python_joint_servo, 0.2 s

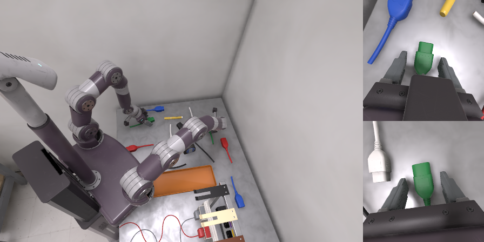R joints 5 69 -2 66 43 39 87, 652 -142 822, 28 41 -87, 83 -56 0, 66. L joints 3 16 47 116 -22 -28 1, 409 165 824, 47 -16 -87, -32 -95 0, 66. Torso joints 670. Base. Camera -45 -464 1905, 46 36 -82, 68 -73 6
right.servo_j([0.084, 1.213, -0.037, 1.154, 0.757, 0.684, 1.513])
right.gripper.move(0.066)
left.servo_j([0.048, 0.278, 0.816, 2.021, -0.389, -0.495, 0.015])
left.gripper.move(0.066)
torso.move(0.670)
base.move(0.000, 0.000, 0.000)

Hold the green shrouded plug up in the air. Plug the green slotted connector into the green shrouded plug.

right.servo_j([0.084, 1.214, -0.038, 1.153, 0.756, 0.685, 1.514])
right.gripper.move(0.026)
left.servo_j([0.048, 0.277, 0.815, 2.022, -0.390, -0.494, 0.016])
left.gripper.move(0.026)
